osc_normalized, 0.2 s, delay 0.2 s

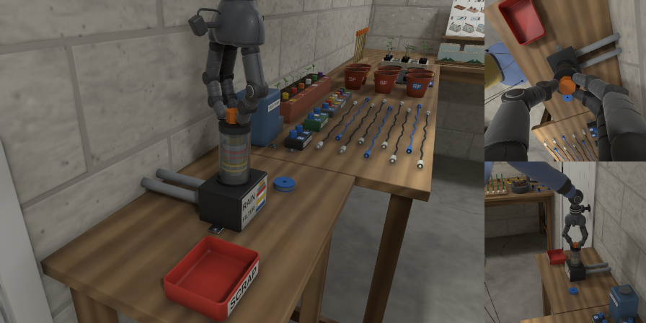R 695 54 213, 1 0 -100, 98 -19 1, 22, tips 0 -22 176, 15 22 178, -15 23 178. Camera 272 492 398, 61 -67 -42, -73 -68 2

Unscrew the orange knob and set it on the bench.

[0.003, 0.010, 0.004, 0.016, 0.003, -0.620, 0.61, 0.000, -0.022, 0.003, 0.000, 0.022, 0.002, 0.000, 0.022, 0.002]
